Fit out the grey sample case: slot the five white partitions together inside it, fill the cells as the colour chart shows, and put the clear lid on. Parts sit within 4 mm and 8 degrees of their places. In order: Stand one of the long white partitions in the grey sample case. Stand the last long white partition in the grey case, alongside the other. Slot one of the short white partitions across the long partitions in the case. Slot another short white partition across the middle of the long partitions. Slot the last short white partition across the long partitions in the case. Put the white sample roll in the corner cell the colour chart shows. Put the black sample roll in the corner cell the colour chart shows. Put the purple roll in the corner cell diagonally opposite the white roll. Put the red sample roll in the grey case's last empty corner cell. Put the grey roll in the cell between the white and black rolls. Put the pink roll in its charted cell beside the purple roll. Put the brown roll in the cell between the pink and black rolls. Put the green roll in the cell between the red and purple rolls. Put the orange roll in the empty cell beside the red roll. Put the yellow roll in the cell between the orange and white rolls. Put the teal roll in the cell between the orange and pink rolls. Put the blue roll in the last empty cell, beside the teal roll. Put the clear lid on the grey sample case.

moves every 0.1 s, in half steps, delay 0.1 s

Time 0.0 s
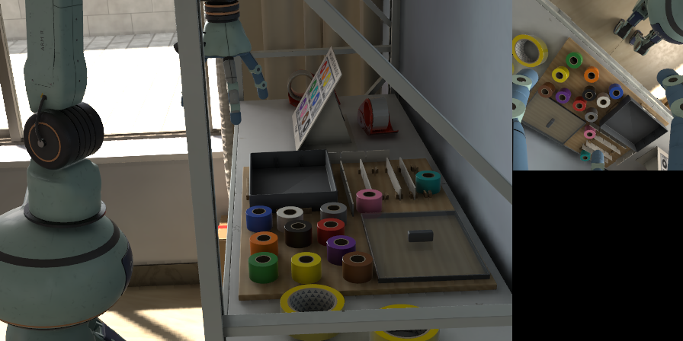C523 R482603569501600500482501598142t500418647i571541647m429541647e405533608

hold
B502502500
B506507500
B512514500
B518521500
B523527500
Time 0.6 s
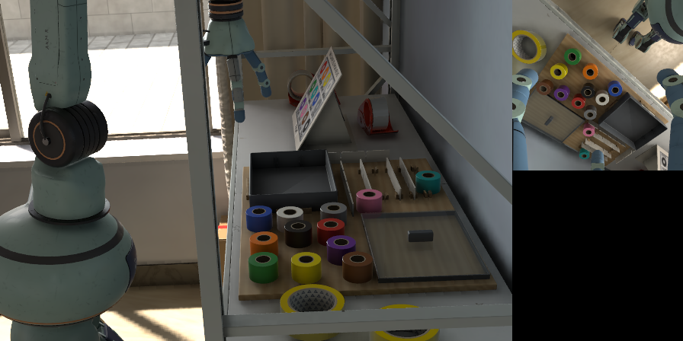C523 R485603573501600500482500598142t500418647i571541647m429541647e407533611

B526531500
B528533500
B528534500
B528533500
B526530500
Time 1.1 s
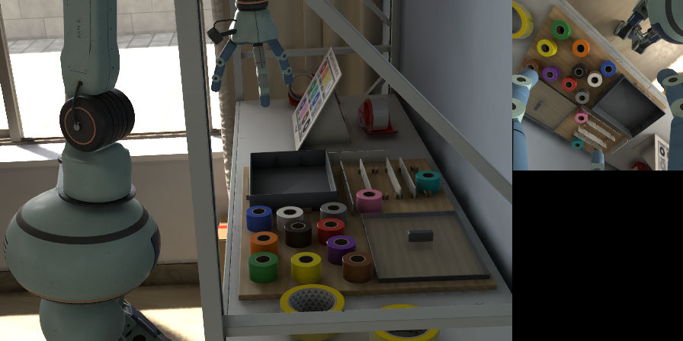C523 R496603593501600500482500598142t500418647i571541647m429541647e417533630

B522526500
B518521500
B512514500
B506507500
hold
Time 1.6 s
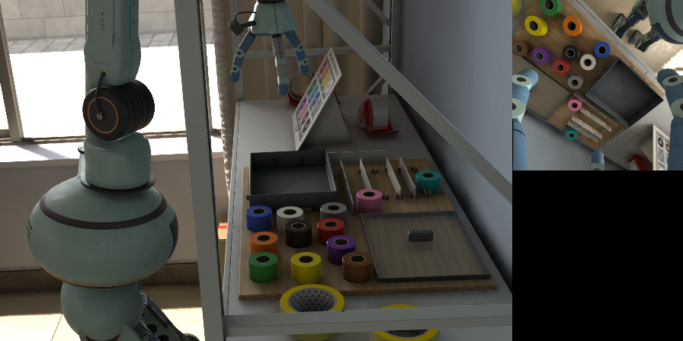C523 R504603607501600499482501598142t500418647i571541647m429541647e426533645

hold
hold
hold
R504502505500502500500t500501500i499500500m501500500
R519510519499510502500t500512500i490494500m510494500
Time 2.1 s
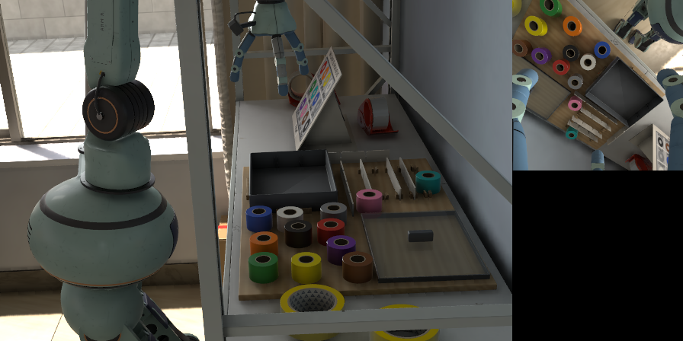C523 R504603606501600500482501598142t500418647i571541647m429541647e426533645

R537520538500518504500
R555530558499528506500t500511499i491495499m509495499
R567536570499534506500t500507499i491495499m509495499
R570538573499534506500t500506500i490495500m510495500
R570538573499536506500t500505500i490494500m510494500
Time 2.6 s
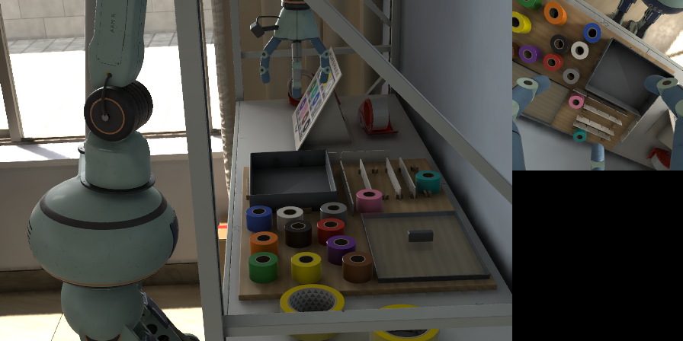C523 R517610620495600499505502600116t500433646i557533646m443533646e434534642

R567544570500534504500t500506500i489494500m511494500
R565552566500532504500t500507500i490494500m510494500
R555560558500528504500t500508500i490494500m510494500
R546566549498524504500t500508500i490494500m510494500
R536572539499520502500t500508500i490494500m510494500
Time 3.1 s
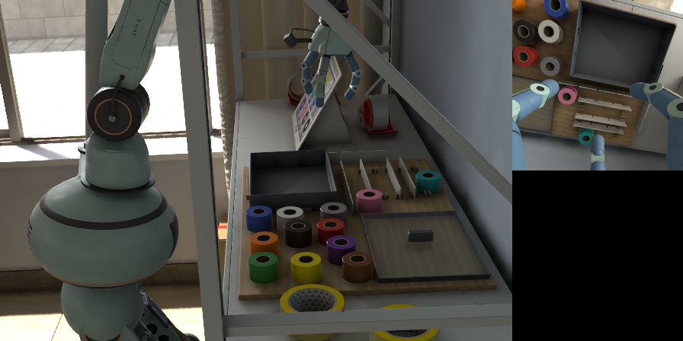C523 R533624637489599499533504594087t500443647i542524647m458524647e454540641

R531576532499516502500t500509500i490494500m510494500
R524578524500512500500t500509500i490494500m510494500
R519576519500510500500t500512500i490494500m510494500
R516578517500508500500t500512500i489494500m511494500
R514576516500508500500t500512500i489494500m511494500
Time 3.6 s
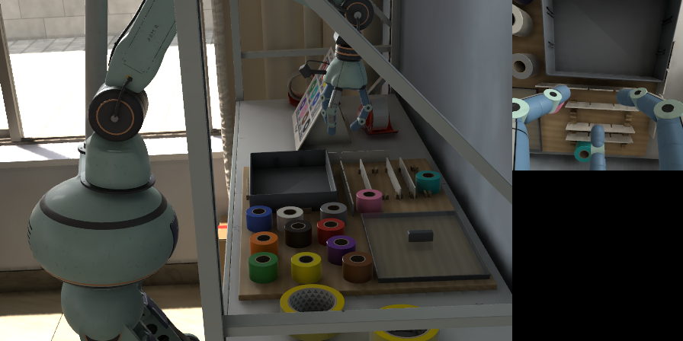C523 R540644645487599500545506589055t500458647i528516647m472516647e468547643

R513568514500506500500t500512500i489494500m510494500
R512556511500506500500t500512500i495497500m505497500
R507532508t500512500i496497500m504497500
Rt500507500i498499499m502499499
R498500499500500500500t500505497i489494495m511494495
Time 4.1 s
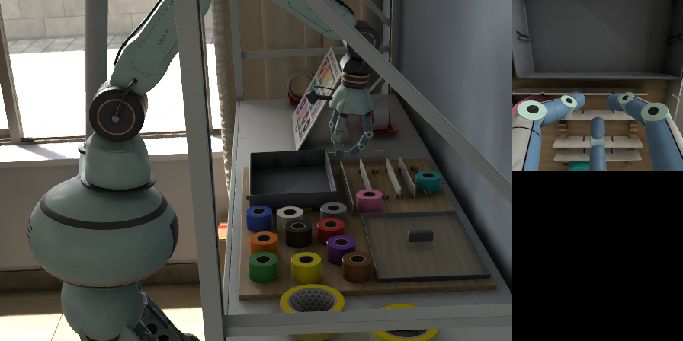C523 R543658648486599500549507587026t500476647i517510647m483510647e476553645

Rt500504500i499500500m501499500
R501504498t500506498i493496497m507496497
R499526497t500512496i488493493m512493493
R498548495t500501501i503502502m497502502
R498556495
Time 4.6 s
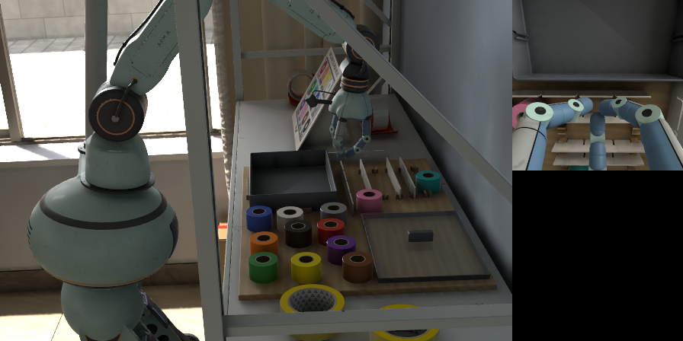C523 R543662647486599500549507587003t500487643i506504642m493503642e477553645

R497554496
R498548499
R500542500i502501500m498501500
R500526500
hold
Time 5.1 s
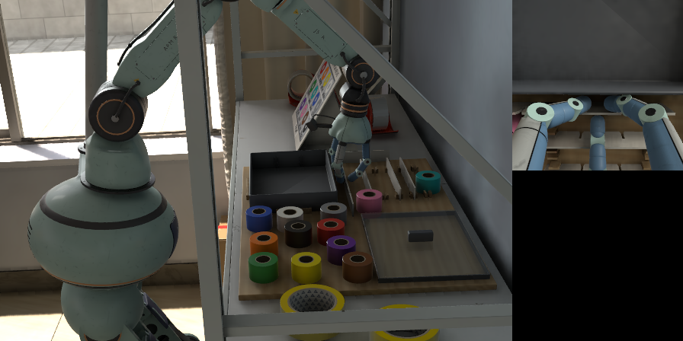C523 R542675647486599500549507587019t500483647i515509647m485509647e483558645

hold
hold
Rt500505500i496497500m504498500
hold
Rt500505500m504498500
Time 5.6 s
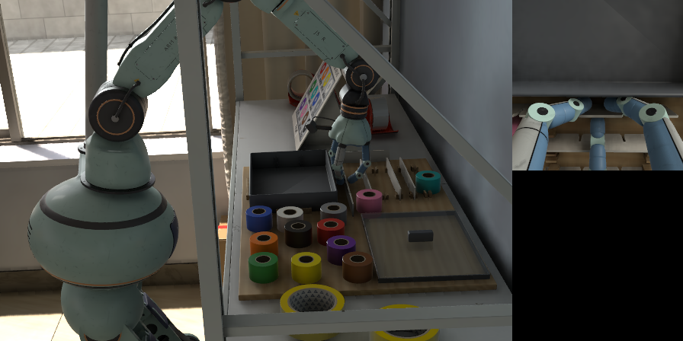C523 R542676647486599500549507587016t500485647i514508647m486508647e484559645

Rt500505500i496497500m504497500
Rt500505500i496498500m504497500
Rt500505500i496498500m504497500
Rt500505500i495498500m501500500
Rt500505500i495497500
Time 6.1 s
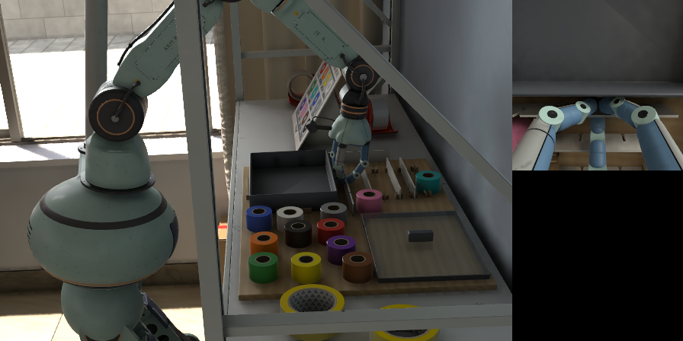C523 R542675647486599500549507587005t500491647i509505647m490506647e484559645

Rt500503499i496498499m502499499
Rt500507496i492496495m511494495
Rt500512492i485491489m518489489
Rt500517489i480489484m523487484
R500488500t500516490i481489485m521487485
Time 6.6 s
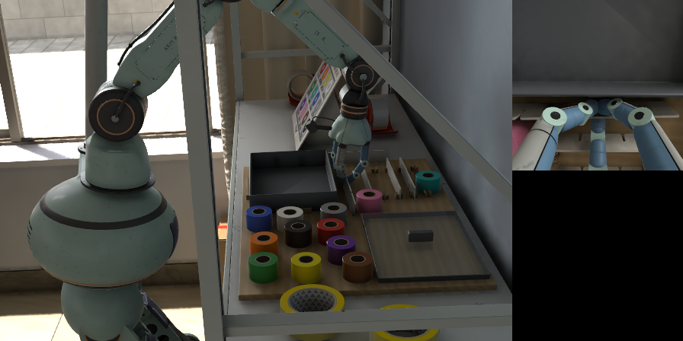C523 R542675647486599500549507587000t500494646i506503646m491506647e484559645

R500468500i481489486m521487485
R500454500
R500450500
R495446502501500498500
R486444506500500496500
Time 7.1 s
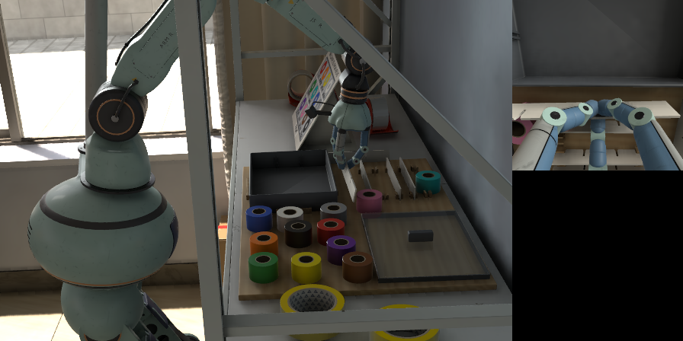C523 R542665647487599500549506587000t500494646i506503646m491506647e480555644

R463454514501502494500
R436472527502502488500
R417486533504502484500
R412494535504502484500
R426508529503502486500
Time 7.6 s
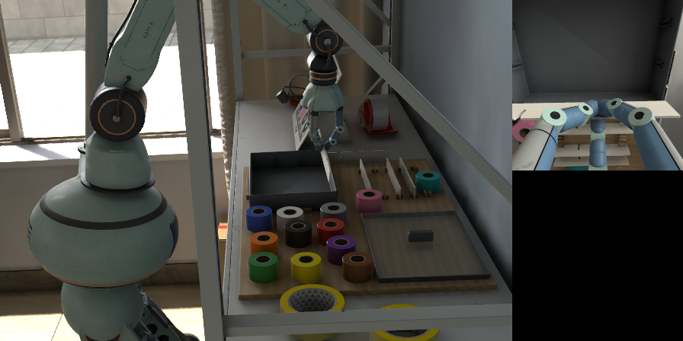C523 R528657653498600502551499586000t500494646i506503646m491506647e462544645

R451522519503502490500
R475524509
R492514503500500500500
hold
hold
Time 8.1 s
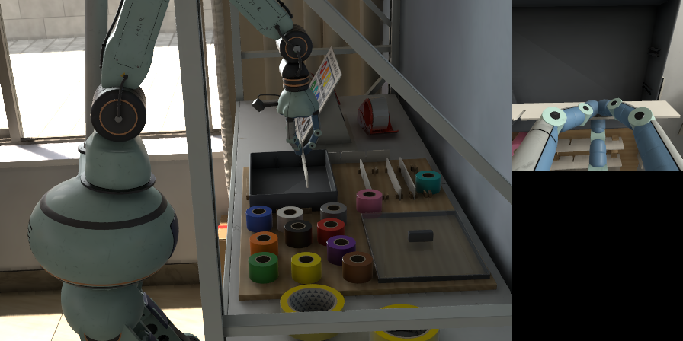C523 R518661656504600503552495586000t500494646i506503646m491506647e453539646

hold
R502512501
R501522498499502497500
R500518496
R500508491
R499504493498500499500
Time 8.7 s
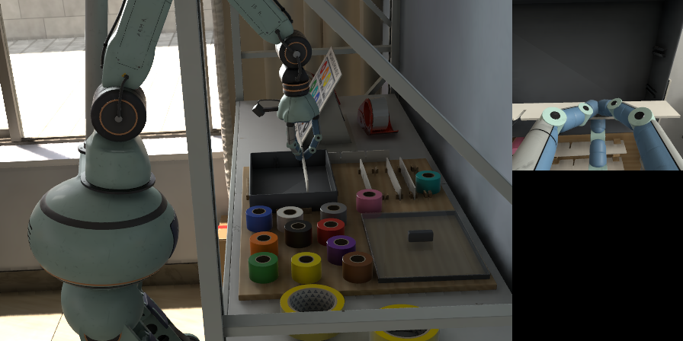C523 R519664656505600503552495585000t500494646i506503646m491506647e454540646

R499504497497500501500
R500506500496500500500
R502508501
R501508503500500500500
R501506503504500500500
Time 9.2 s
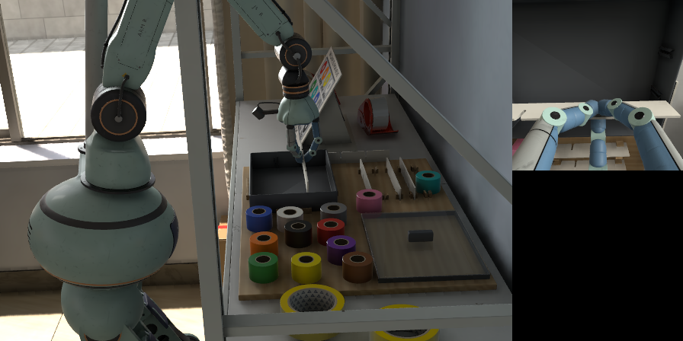C523 R519665655505600501552497585000t500494646i506503646m491506647e456540646

R499508502504500500500
R498508499504500500500
R500506500
hold
hold
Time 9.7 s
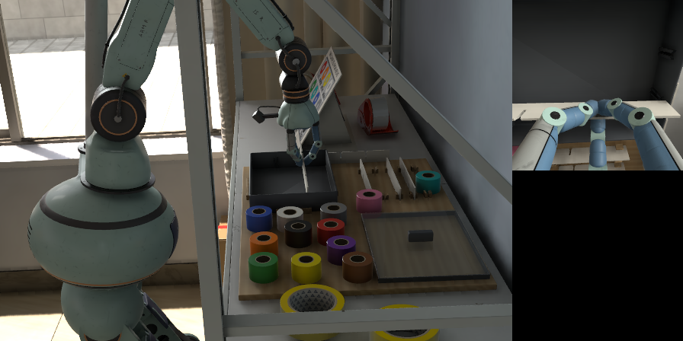C523 R519667656505600504552494585000t500494646i506503646m491505647e457541646

hold
R502508501498500499500
R502516501497500501500
R501522503497500501500
R499524502
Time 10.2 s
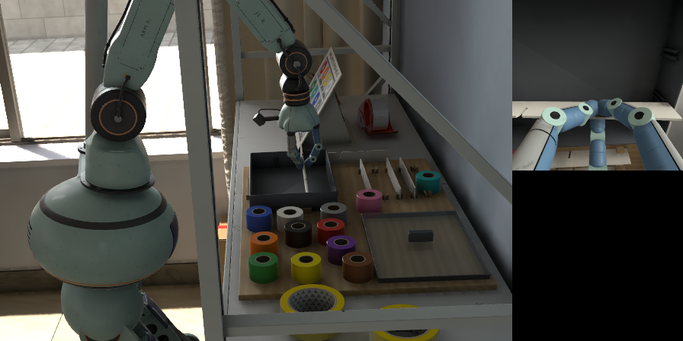C523 R519670656505600503552495585000t500494646i506503646m491505647e458542646

R500524500496500500500
R500520500
R499514502496500498500
R500506500498500499500
R500502500
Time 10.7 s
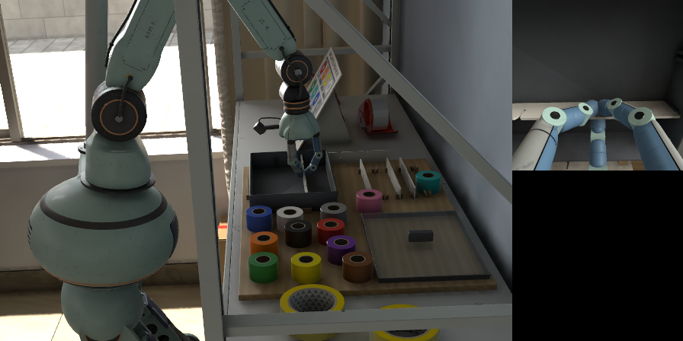C523 R519675656506600500552497585000t500494646i506503646m491505647e462544648

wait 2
Rt500508496i490494494m511493494
Rt500501500i499500500m501500500
Rt500498500i502501500m498501500
Rt500496500i503502500m497502500
Rt500489499i508505499m493504499
Rt500488499i507505500m492504499
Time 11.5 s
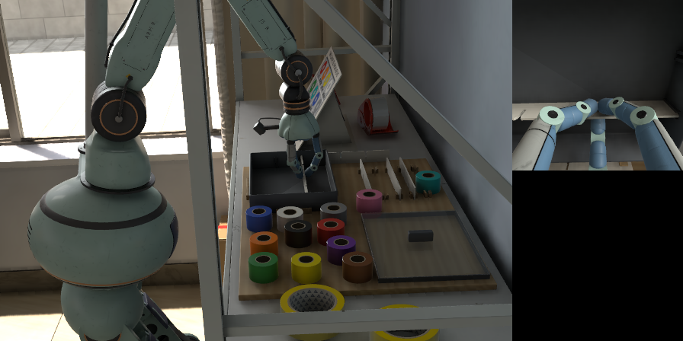C523 R519675656505600500552497585006t500491647i508504646m488507647e463544648

Rt500492500m496502500
Ri503502501m499500500
R500488500t500501500
R500464500t500501500m501499500
R506444506498490499500
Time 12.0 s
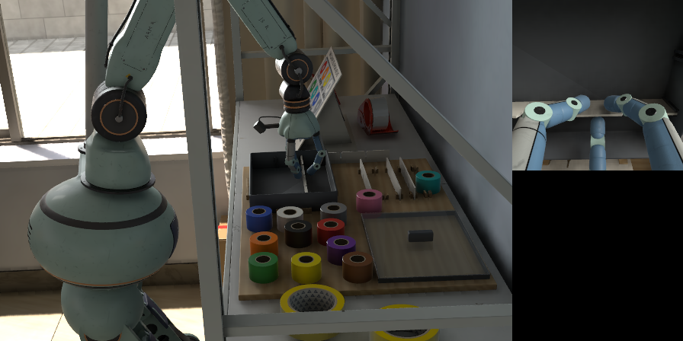C523 R519673656505600500552497585021t500481646i515509647m484509647e462544648

R518440517497472501500
R536454530498452504500
R553476541498432504500
R561494548498420504500
R562502549498416504500
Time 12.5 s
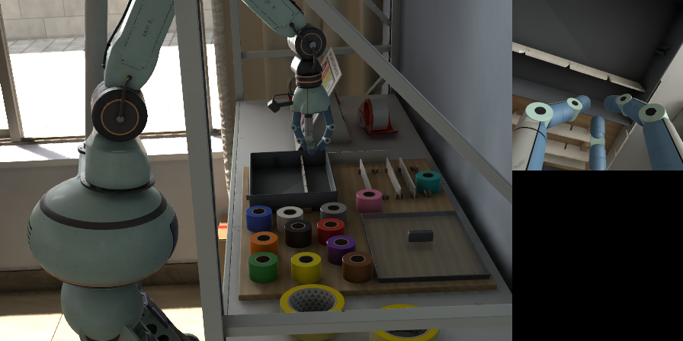C523 R528661663504600500513500599020t500482646i515509647m484509647e459542649

R561502551499416502500
R561500548500416500500
R561500548500416500500
R561500548499416502500
R554508544499426502500
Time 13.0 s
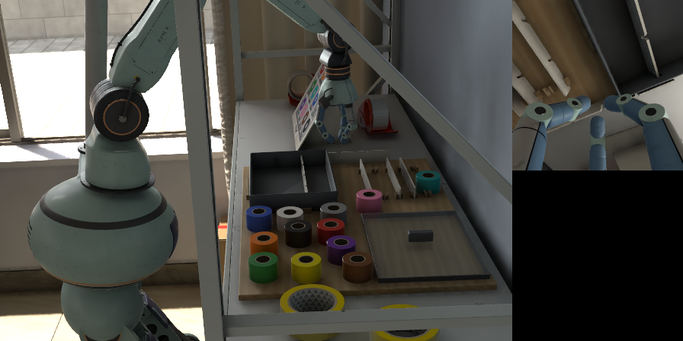C523 R544661676502600500438501579020t500482646i515509647m484509647e472551655

R544518537502440501500
R528518524503460499500
R511510508
R502502501
hold
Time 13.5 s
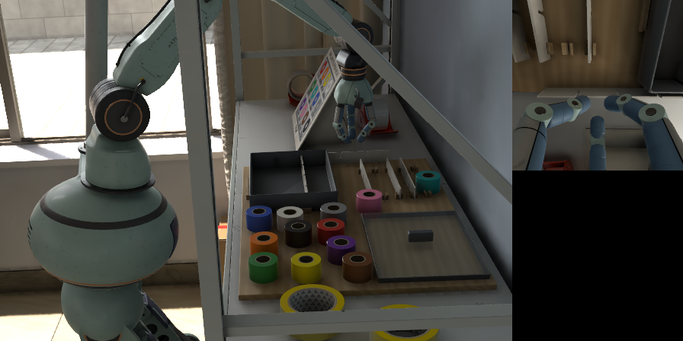C523 R552665683501600500413500549020t500482646i515509647m484509647e481558659

R500500500500500500500
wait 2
R500522500
R498544499
R501550498
R501542498
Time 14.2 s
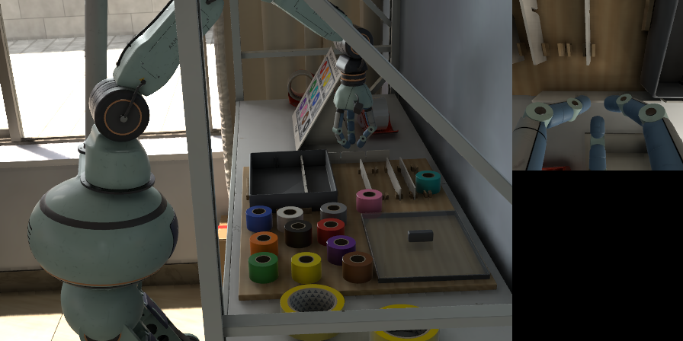C523 R552669683501600500413500549020t500482646i515509647m484509647e482560660

R500524500
hold
hold
hold
Rt500504500i496497500m505497500
hold
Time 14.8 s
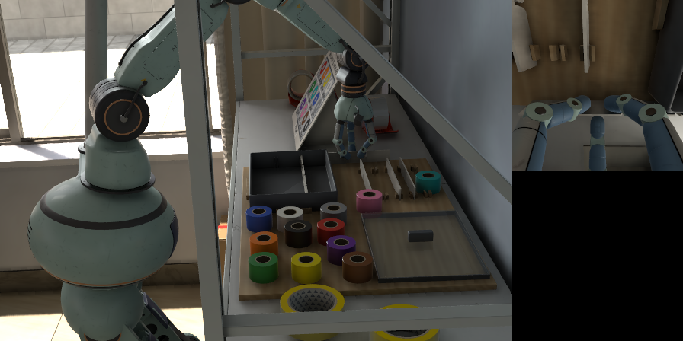C523 R552675683501600500413500549020t500482646i515509647m484509647e484563660

Rt500504500i495497500
Rt500504501i495497500m505497500
Rt500504501i495497500m505497500
Rt500505500i495497500m505497500
Rt500506499i499500499m501500499
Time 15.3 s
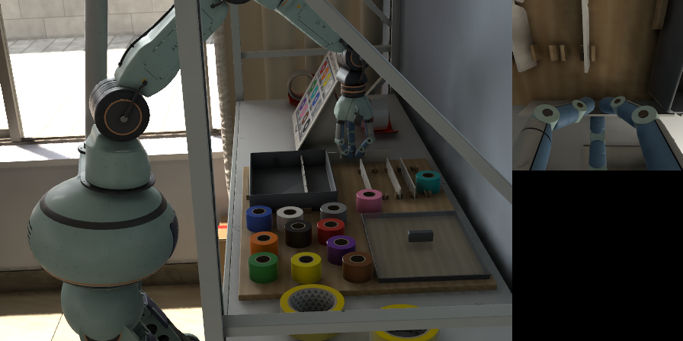C523 R552675683501600500413500549007t500488647i509505647m490506647e484563660

Rt500507499
Rt500505499i497499498m503498498
Rt500505497i489494495m512492494
Rt500510493i482490490m519488488
Rt500515490i478488485m524485483
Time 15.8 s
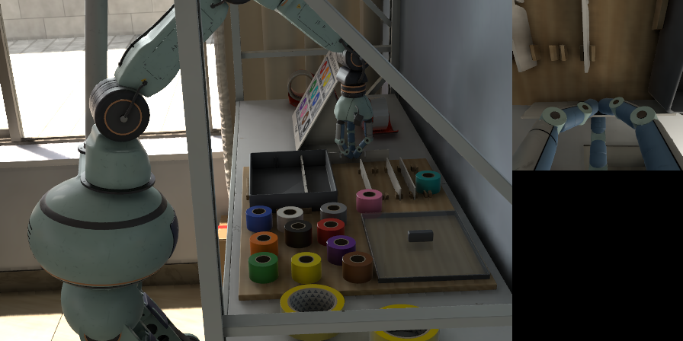C523 R552675683501600500413500549002t500493647i507504647m490506647e484563660

R500488500i480490486m523487484
R500466500
R500448500i480490486m522487485
R500440500
R495438497500504500500
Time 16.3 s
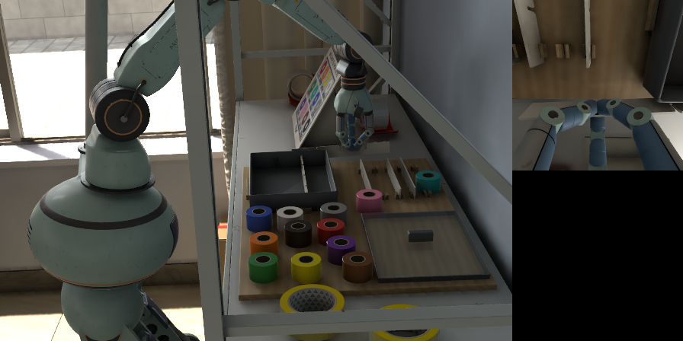C523 R552668683501600500413501549000t500493646i506502646m492505647e482560659

R488438489498512499500
R468448472498530499500
R441470449500554500500
R425488433500572500500
R418496427498576499500
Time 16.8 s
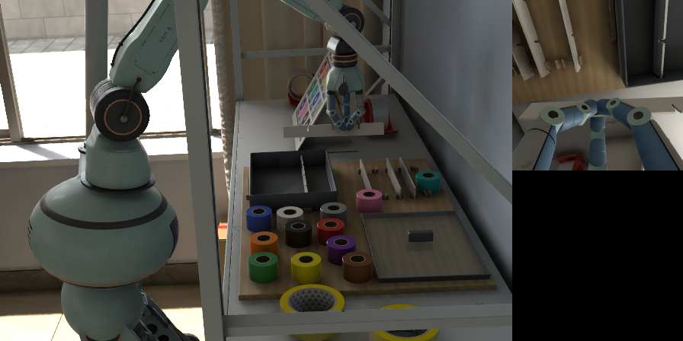C523 R545655677502600500427501568000t500493646i506502646m492505647e471550655

R417498427498578499500
R417500427498578499500
R417500427499578497500
R417500427499578497500
R417500427501578498500
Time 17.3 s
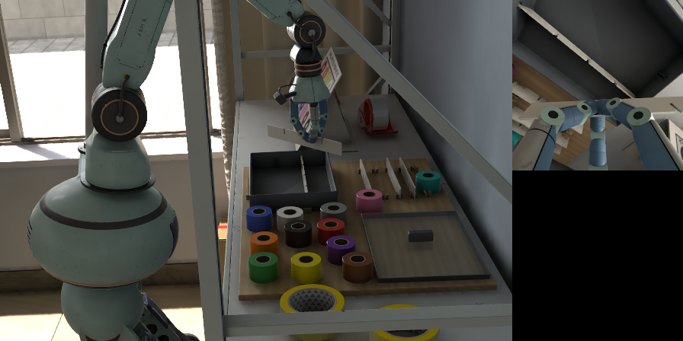C523 R523654657504600498491502600000t500493646i506502646m492505647e452539646

R418502427501578498500
R433512442498564499500
R456530463497540501500m522488485
R480534483499518502500
R495518493500506500500
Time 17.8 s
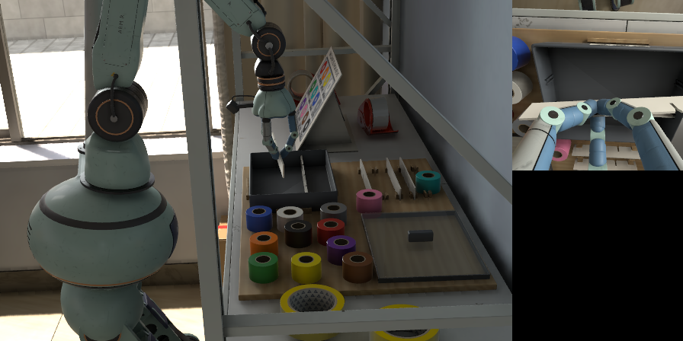C523 R504657640505600497549500587000t500493646i506502646m492505647e439535643

R501504498
hold
R500500500499500502500
hold
hold
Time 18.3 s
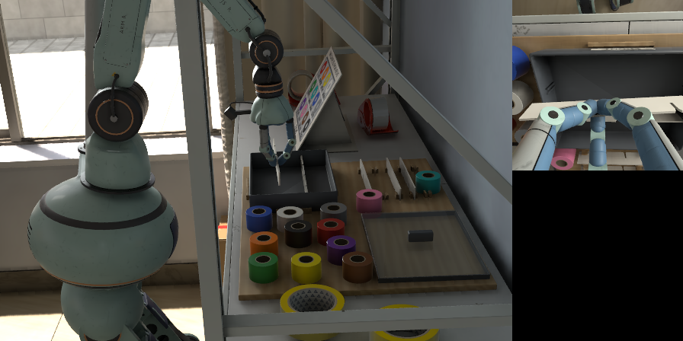C523 R503660640504600496552501585000t500493646i506502646m492505647e440535643

R500506500502502496500
R497514501504506493500
R498516499
R500514500
R502510505
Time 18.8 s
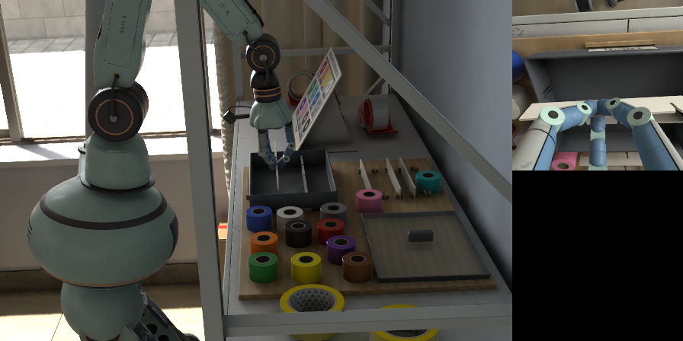C523 R503662640507600498554498584000t500493646i506502646m492505647e441535643

R500506509
R501504507503500499500
R499504502
R498506499504500500500
R501506498
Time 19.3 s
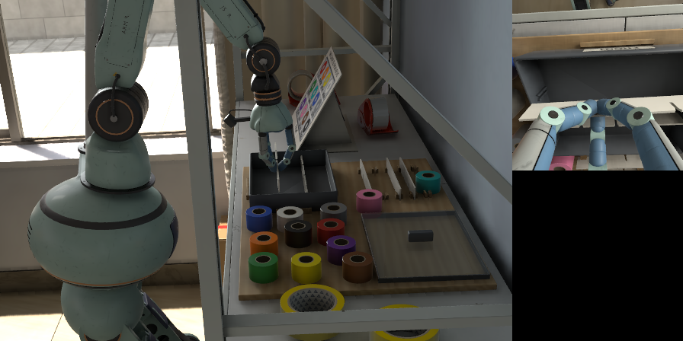C523 R503664641507600499554497584000t500493646i506502646m492505647e442536643

R501506498500500500500
R501508498496500500500
R498510499496500500500
R500508500496500500500
R500506500m521487485
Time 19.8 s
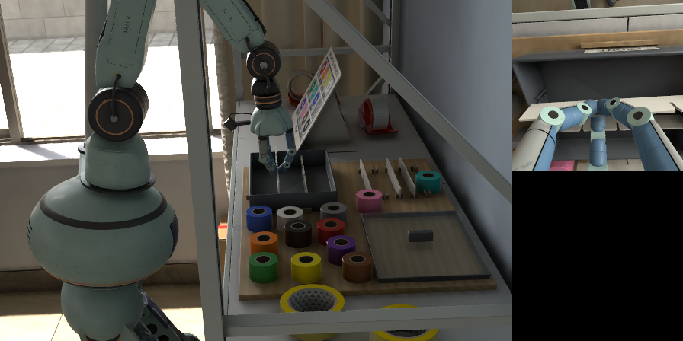C523 R503666640507600498554497584000t500493646i506502646m492505647e444536643

hold
hold
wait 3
R499500497
hold
hold
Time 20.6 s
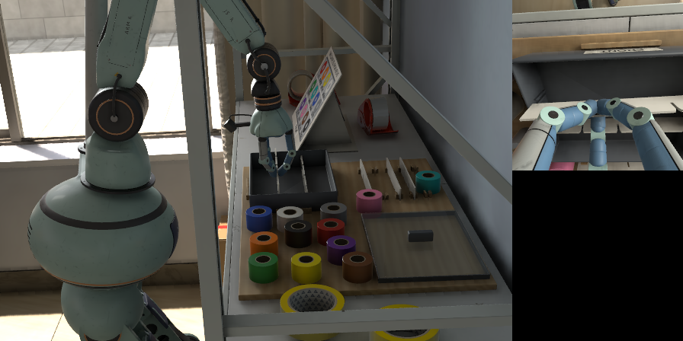C523 R503667640507600497554498584000t500493646i506502646m492505647e445536643

R499508497502500501500
R499516497
R499522497503500499500
R499524497503500499500
R499524497504500500500
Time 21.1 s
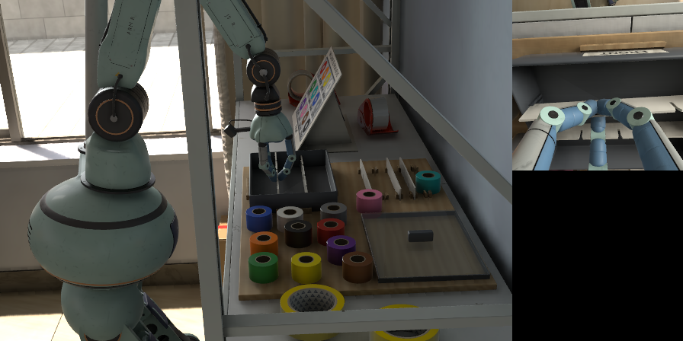C523 R503670640507600499554497584000t500493646i506502646m492506647e447537643

R499522497504500500500
R499514497
R500508500502500501500
hold
hold
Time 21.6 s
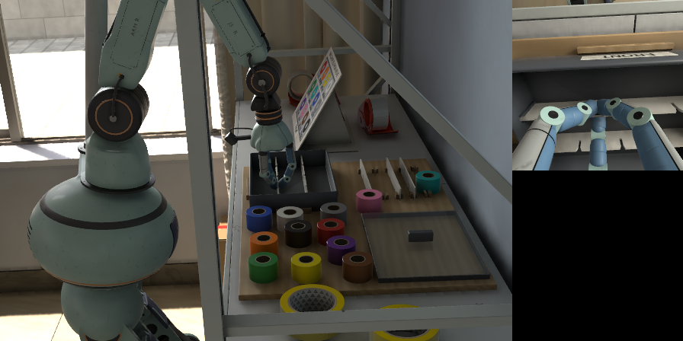C523 R503674640507600501554495584000t500493646i506502646m492505647e452539642

hold
Rt500507496i489495494m511493494
Rt500501500i499500500m501500500
Rt500498500i502501500m498501500
Rt500496500i504502500m497502500
Rt500492500i508505500m493504499
Ri507506500m493504499
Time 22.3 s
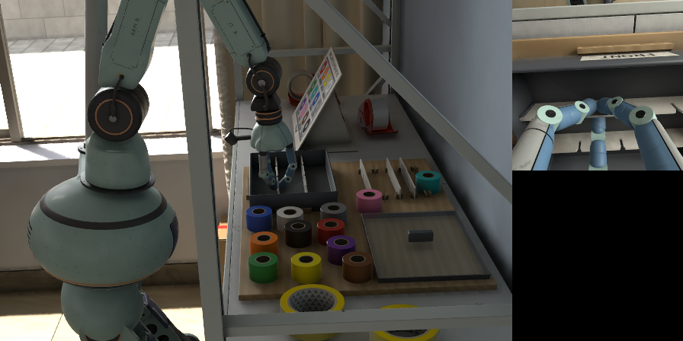C523 R503674640507600501554495584006t500489646i509503646m489507648e452539642

Rt500494500i506505500m495502499
Rm498500500
Rm500499500
hold
R500488500
R500464500
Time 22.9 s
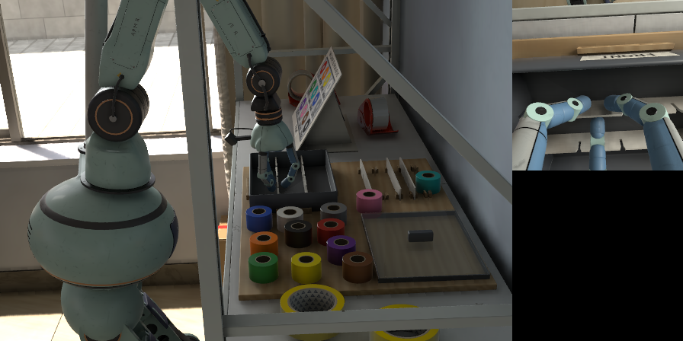C523 R503674640507600501554495584020t500482646i516508646m484509647e452539642

R506448501
R519442503
R546454506499498502500
R578476512
R598494516500498504500
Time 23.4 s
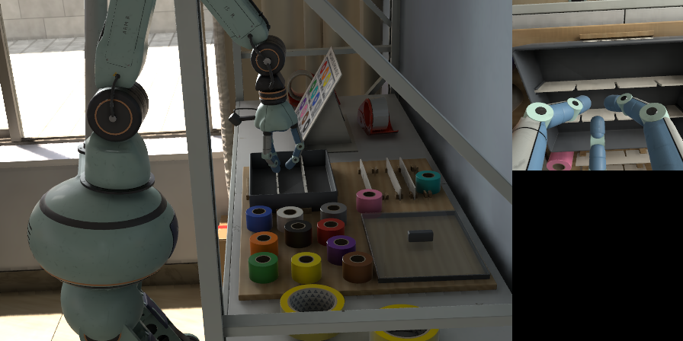C523 R508662641507600501554495584020t500482646i516509646m484509647e445536642

R604500517500496504500
R604500517499496502500
R603500516499496502500
R602502517
R600502517499498502500
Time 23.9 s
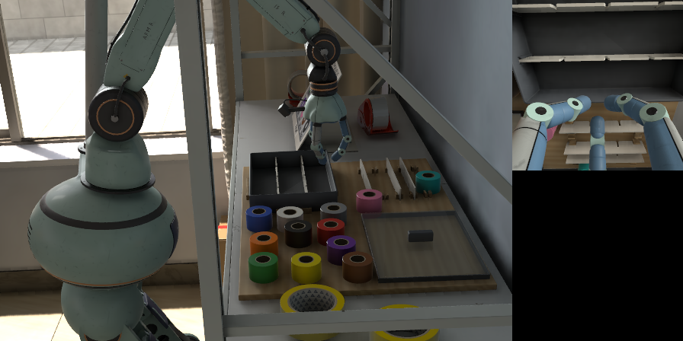C523 R535661645503600500551498586020t500482646i516509646m484509647e465545644

R584508513499498502500
R559520508
R531522505
hold
R502502501500498500500
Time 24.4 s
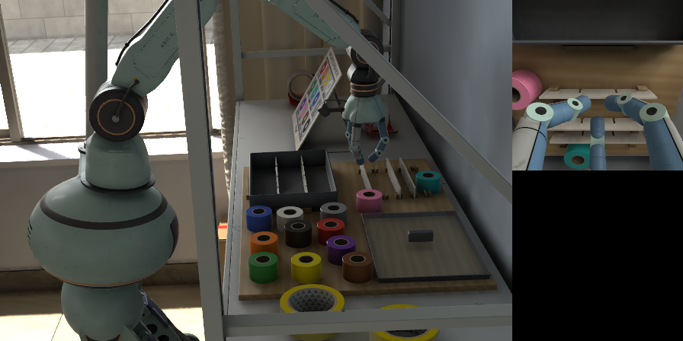C523 R554664648501600500550500587020t500482646i516509646m484509647e480556645

hold
R500502500500500500500
R498512499
R498532499
R500546500
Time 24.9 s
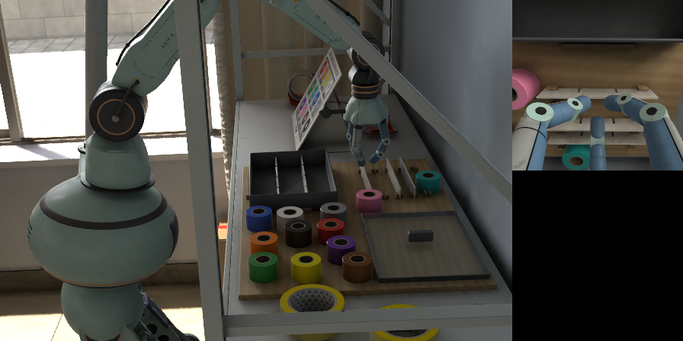C523 R554666648501600500550500587020t500482646i516509646m484509647e481556645

R500548500
R500536500
R500514500
hold
R500500500
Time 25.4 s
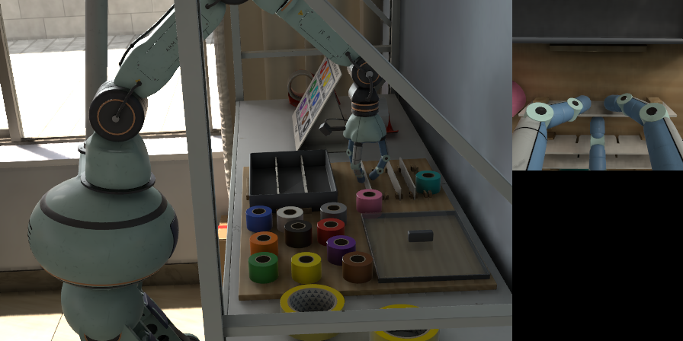C523 R554675648501600500550500587020t500482646i516509646m484509647e485560645

hold
Rt500504500i496498500m504498500
hold
Rt500504500m505498500
Rt500504500i496498500m505497500
Rt500504500i496498500m505497500
